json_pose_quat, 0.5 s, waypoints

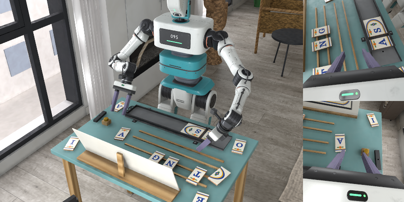R 518 -163 86, 56 0 -83, 0 -100 -1, 70. L 530 380 68, -6 -54 -84, -99 11 0, 70. Base. Camera 1787 922 1168, -71 -47 -52, -54 84 -4
{"right": {"position": [0.518, -0.163, 0.086], "rotation": [0.002, -0.955, 0.001, -0.295], "gripper": 0.070}, "left": {"position": [0.530, 0.380, 0.068], "rotation": [0.211, 0.641, -0.713, 0.190], "gripper": 0.070}, "base": [0.000, 0.000, 0.000]}

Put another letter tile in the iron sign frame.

{"left": {"position": [0.606, 0.399, 0.069], "rotation": [0.132, 0.856, -0.419, 0.273]}}
